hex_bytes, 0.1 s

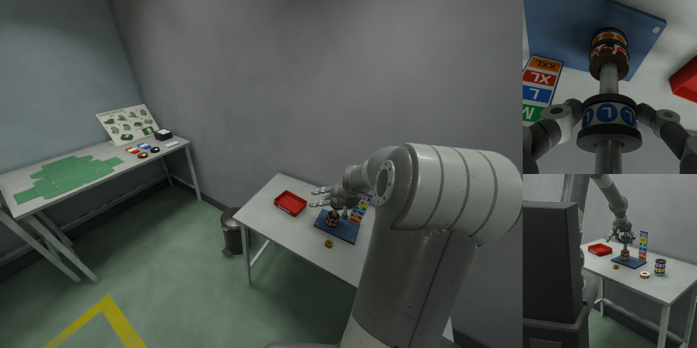R 349 596 605, 13 87 47, -95 -3 31, 52, tips 0 -39 176, 30 110 169, 0 36 178, -30 110 168. Base. Camera 1544, 0 57 82, 100 0 0

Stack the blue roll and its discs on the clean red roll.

79D80874B800800800C0E8008008008007E28158008008008007E2815800800800
